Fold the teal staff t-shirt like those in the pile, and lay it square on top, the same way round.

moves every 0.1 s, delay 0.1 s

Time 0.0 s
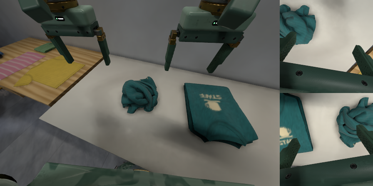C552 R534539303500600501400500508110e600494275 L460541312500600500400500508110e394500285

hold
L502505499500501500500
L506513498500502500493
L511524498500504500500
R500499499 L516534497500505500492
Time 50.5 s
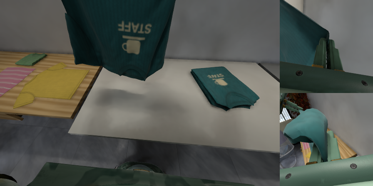C552 R523445344410505543543500590006e594501284 L449446349521565573506425565004e425476281

B513502499
B516503500
B519503500
B521503499
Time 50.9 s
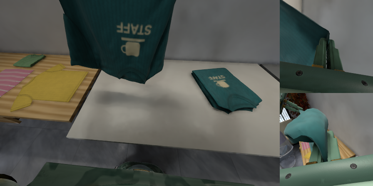C552 R523445344410505543543500590006e594501284 L449446349521565573506425566004e425476281

R501500500 B522504499
B522504499
B522503499
B521503500
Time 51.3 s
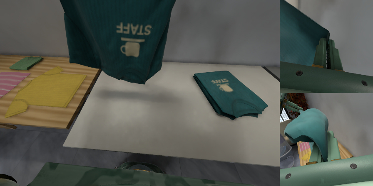C552 R523445344410505543543500590006e594501284 L449446349521565573506425566004e425476281

B519503500
B516503499
B512502499
B509501500
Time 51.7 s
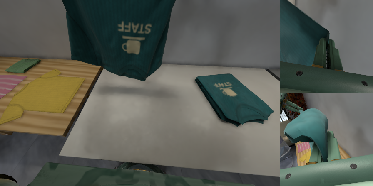C552 R523445344410505543543500590006e594501283 L449446349521565573506425566004e425476281

hold
hold
hold
hold
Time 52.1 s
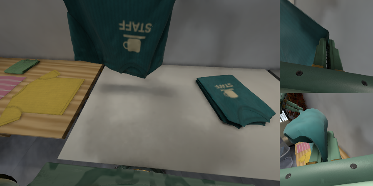C552 R523445344410505543543500590006e594501283 L449446349521565573506425566004e425476281

hold
hold
R500499499 L500499499
hold
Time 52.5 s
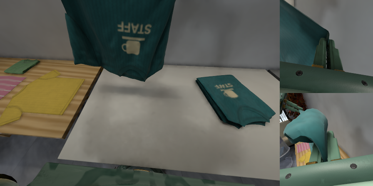C552 R523445344410505543543500590006e594501284 L449446349521565573506425566004e425476281

hold
hold
hold
hold
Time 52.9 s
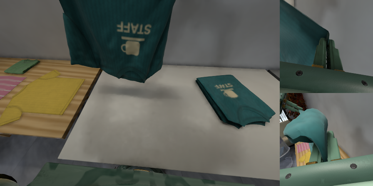C552 R522445344410505543543500590006e594501284 L449446348521565573506425566004e425476281

hold
hold
hold
hold
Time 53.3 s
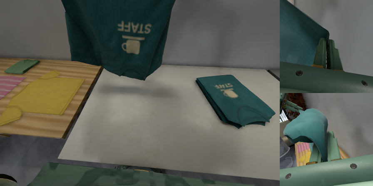C552 R522445344410505543543500590006e594501284 L449446348521565573506425566004e425476281

hold
hold
hold
hold
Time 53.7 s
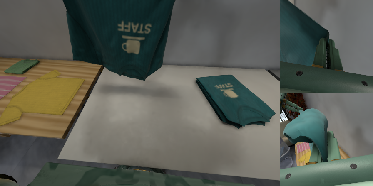C552 R522445344410505543543500590006e594501284 L449446348521565573506425566004e425476281

hold
hold
hold
hold
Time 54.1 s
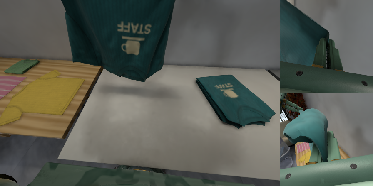C552 R522445344410505543543500590006e594501284 L449446348521565573506425566004e425476281

hold
hold
hold
hold
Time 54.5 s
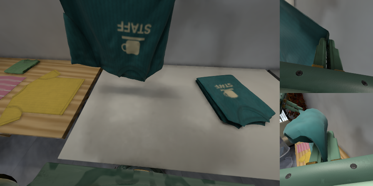C552 R522445344410505543543500590006e594501284 L449446348521565573506425566004e425476281

hold
hold
hold
hold
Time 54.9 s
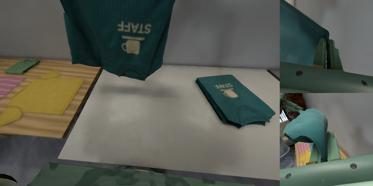C552 R522445344410505543543500590006e594501284 L449446348521565573506425566004e425476281

hold
hold
hold
hold
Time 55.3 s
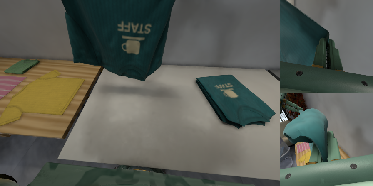C552 R522445344410505543543500590006e594501284 L449446348521565573506425566004e425476281

hold
hold
R501500500 L500500500
R505501504500502500500 L504501504501500500500
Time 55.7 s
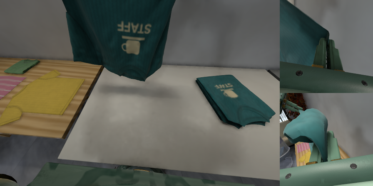C552 R522445344410505543543500590006e594501284 L449446348521565573506425566004e425476281

R510502509500504500500 L508503510503500500500
R516504516501506500500 L513505516504499500500
R520505522501508501500 L516506521505499500500
R521506524500509501500 L517506523506499500500
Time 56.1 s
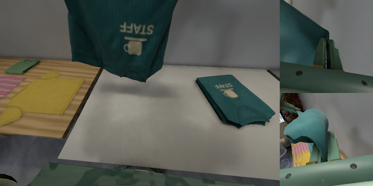C552 R526446348412504547548500588006e595502284 L452447352520563575505423563004e426478283

R521507524500510500500 L517507524506499500500
R519507524501510500500 L516507524506499500500
R519507525501510501500 L515508524506499500500
R519508526501510501500 L514509525506499500500
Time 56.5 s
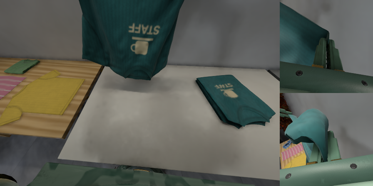C552 R534449359419503559559500581006e596503284 L460450362519557580504418557004e429481288

R518509527501510500500 L513510526506499500500
R516509527501510500500 L511510526507499500500
R514509527501510500500 L510510526507499500500
R513510527501511501500 L508511526507499500500
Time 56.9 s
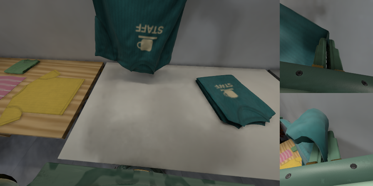C552 R541453371428501569569500572006e595505285 L465454373518550585504414550004e432486292

R512511527501511501500 L508511527507499500500
R511511528501512501500 L506511527507500500500
R510511528502512501500 L505512527508500500500
R509512527502512500500 L503512527508500499500
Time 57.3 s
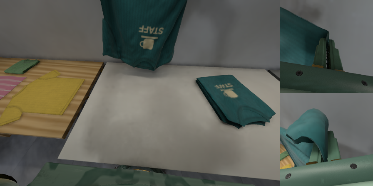C552 R546458383440499580580500560006e593507287 L469459384517542589504410542004e434491296

R508512527502512500500 L503513527508500499500
R507512527502513501500 L502513527508500499500
R506513527503512501500 L501514527508499499500
R505513526503512501500 L500514526508499499500
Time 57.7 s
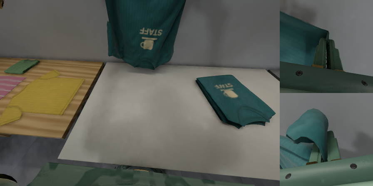C552 R549463395454497589589500546006e588508290 L471464396518532593503405532004e435496300

R504513525502512501500 L500514525508500500500
R502510520502510500500 L499511520506500500500
R501507514501507500500 L498508514505500499500
R502503507501504500500 L499505507
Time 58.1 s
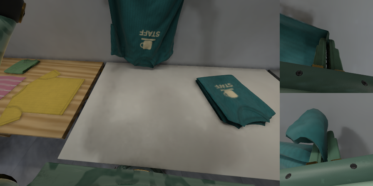C552 R551469406469493595595500531006e581509293 L471469406517523596502403523004e437501302

hold
hold
hold
hold
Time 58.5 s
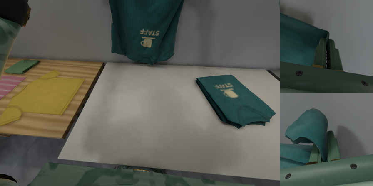C552 R551470408472492596596500528006e579510294 L471471408517521596502402521004e436503303

hold
hold
hold
hold
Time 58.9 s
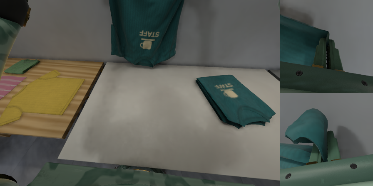C552 R551470408472492596596500528006e579510293 L471471408517521596502402521004e436503303

hold
hold
hold
hold
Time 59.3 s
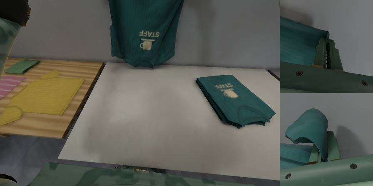C552 R551470408472492596596500528006e579510293 L471471408517521596502402521004e436503303

hold
hold
hold
hold
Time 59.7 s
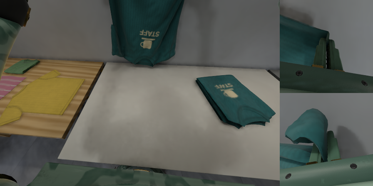C552 R551470408472492596596500528006e579510293 L471471408517521596502402521004e436503303

hold
hold
hold
hold
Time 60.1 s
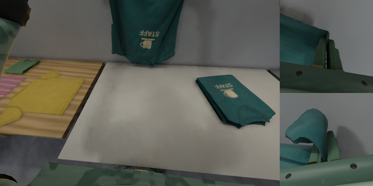C552 R551470408472492596596500528006e579510294 L471471408517521596502402521004e436503303

hold
hold
hold
hold
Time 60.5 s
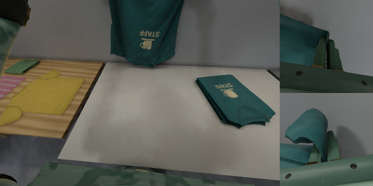C552 R551470408472492596596500528006e579510294 L471471408517521596502402521004e436503303

hold
hold
hold
hold
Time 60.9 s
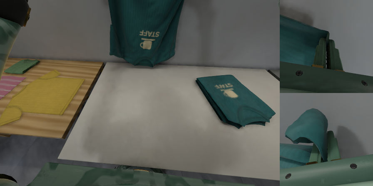C552 R551470408472492596596500528006e579510294 L471471408517521596502402521004e436503303

hold
hold
hold
hold
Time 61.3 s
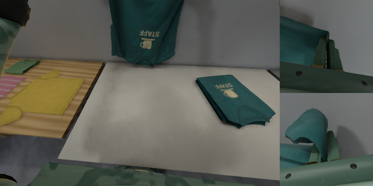C552 R551470408472492596596500528006e579510294 L471471408517521596502402521004e436503303

hold
hold
hold
hold
